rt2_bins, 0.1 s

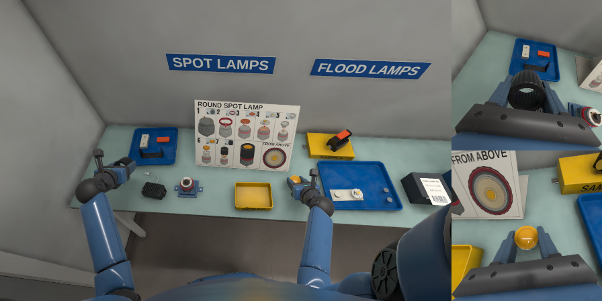R 491 -357 36, 77 -1 -64, -1 -100 0, 43. L 583 315 156, 76 -9 -64, -12 -99 0, 58. Base. Camera 102 -9 887, 56 -7 -82, -13 -99 0

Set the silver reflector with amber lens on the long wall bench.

0 128 128 125 128 128 128 146 128 128 128 128 128 128 125 128 128 128
